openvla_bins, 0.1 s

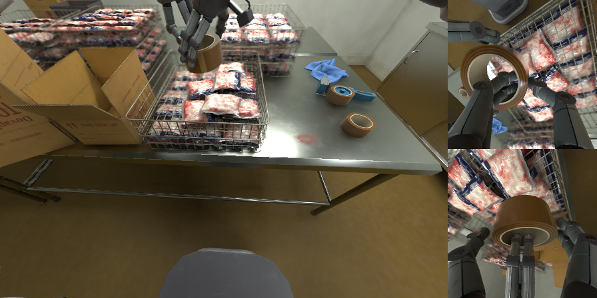R -49 -258 373, -30 23 92, -55 75 -37, 111, tips 0 -65 146, 12 63 146, -12 64 147. L -93 -278 399, 20 64 74, -80 -33 50, 10, tips 0 14 145, 12 -11 147, -12 -14 146. Camera 483, -1 -59 -80

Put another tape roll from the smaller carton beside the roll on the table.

127 128 130 128 128 128 212 128 129 128 128 126 128 128 126 128 128 128 128 128 128 128 0 128 128 128 128 128 128 128 128 128
